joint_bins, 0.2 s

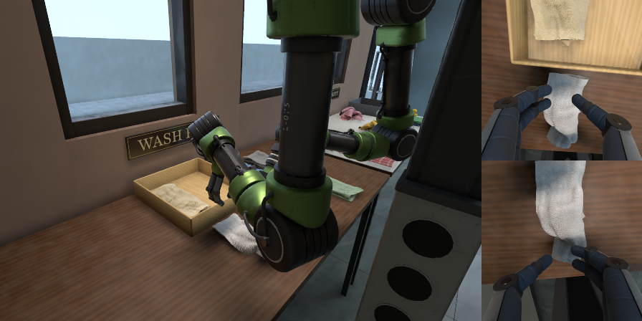R joints -60 -23 127 18 -68 150, 206 48 119, 3 0 -100, -4 -100 0, 28, tips 0 -23 145, 12 22 146, -12 23 146. L joints -21 -12 119 37 -90 114, 365 46 119, 3 0 -100, -3 -100 -1, 30, tips 0 24 145, 12 -23 146, -12 -23 146. Torso joints 712. Base. Camera -100 554 546, 57 -71 -41, -77 -64 4

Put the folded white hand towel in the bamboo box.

121 129 120 123 137 139 49 128 131 126 128 126 127 128 126 127 133 127 122 130 129 121 51 128 127 128 128 128 128 128 127 128 128 128 128 128
